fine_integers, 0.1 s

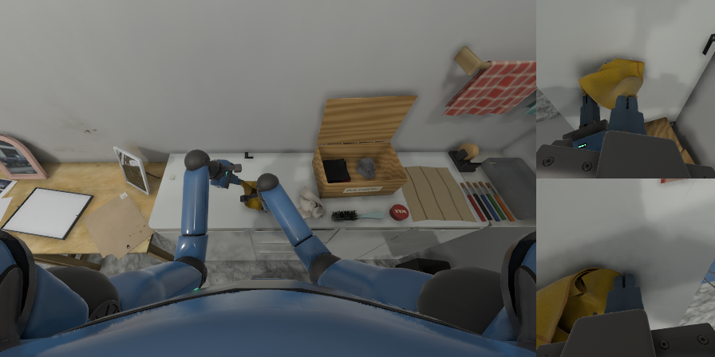R 465 8 14, 7 3 -100, -93 -37 -7, 2. L 524 126 131, 22 -41 -89, 93 -19 32, 1. Base. Head 0 58. Camera 99 0 832, 53 0 -85, 0 -100 0
46452,823,1389,-25499,17328,-622,187,52427,12587,13119,21166,16136,-976,141,0,0,0,17,10112

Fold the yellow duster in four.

46383,798,1160,-25548,17343,-580,343,52457,12591,13100,21161,16143,-980,301,0,12,2,21,10111
